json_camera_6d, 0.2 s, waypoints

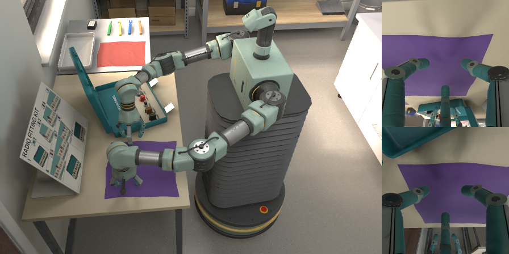R -264 47 1570, 0 85 53, 90 24 -38, 64, tips 0 -40 146, 35 20 146, -34 20 147. L -252 208 1420, -3 47 88, -84 47 -28, 64, tips 0 40 147, 35 -20 147, -34 -20 147. Base. Camera 1259, 2 -68 -73
{"right": {"position": [-0.264, 0.047, 1.570], "rotation": [0.445, -0.473, 0.760, 0.895, 0.235, -0.378], "gripper": 0.064, "thumb": [0.000, -0.040, 0.146], "index": [0.035, 0.020, 0.146], "middle": [-0.034, 0.020, 0.147]}, "left": {"position": [-0.252, 0.208, 1.420], "rotation": [0.543, 0.750, -0.378, -0.839, 0.466, -0.280], "gripper": 0.064, "thumb": [0.000, 0.040, 0.147], "index": [0.035, -0.020, 0.147], "middle": [-0.034, -0.020, 0.147]}, "base": [0.000, 0.000, 0.000]}

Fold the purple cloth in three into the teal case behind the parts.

{"right": {"position": [-0.265, 0.054, 1.578], "rotation": [0.445, -0.473, 0.760, 0.895, 0.236, -0.378], "gripper": 0.064, "thumb": [0.000, -0.040, 0.146], "index": [0.035, 0.020, 0.146], "middle": [-0.034, 0.020, 0.147]}, "left": {"position": [-0.253, 0.213, 1.428], "rotation": [0.543, 0.750, -0.378, -0.839, 0.466, -0.279], "gripper": 0.064, "thumb": [0.000, 0.040, 0.147], "index": [0.035, -0.020, 0.147], "middle": [-0.035, -0.020, 0.147]}, "base": [0.000, 0.000, 0.000]}
